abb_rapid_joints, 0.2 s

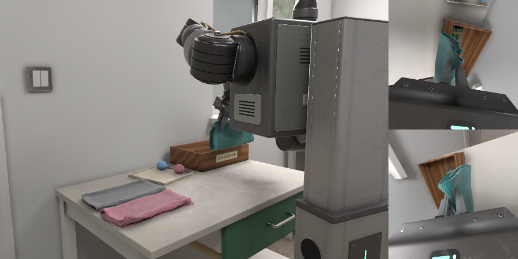R joints 38 -5 3 101 8 -111 -117, 652 -228 212, 47 15 -87, -82 -28 -49, 12. L joints 107 -13 -116 83 -67 -10 113, 594 -59 212, 51 1 -86, 83 28 49, 10. Torso joints 752. Base. Camera -635 638 410, 90 -42 -15, -42 -91 0
T_ROB_R: MoveAbsJ [38.5,-5.3,3.5,101.0,8.4,-111.4,-116.7], vmax, fine, tool0;
T_ROB_R: g_MoveTo 12.2;
T_ROB_L: MoveAbsJ [107.5,-13.1,-115.8,82.7,-66.7,-9.7,112.9], vmax, fine, tool0;
T_ROB_L: g_MoveTo 10.2;
Set_torso [752.4];
Set_base [0.0,0.0,0.0];

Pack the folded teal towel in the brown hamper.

T_ROB_R: MoveAbsJ [41.5,-6.5,2.8,95.0,8.5,-107.2,-115.6], vmax, fine, tool0;
T_ROB_R: g_MoveTo 6.3;
T_ROB_L: MoveAbsJ [107.4,-12.1,-117.6,78.6,-65.6,-8.8,108.2], vmax, fine, tool0;
T_ROB_L: g_MoveTo 6.0;
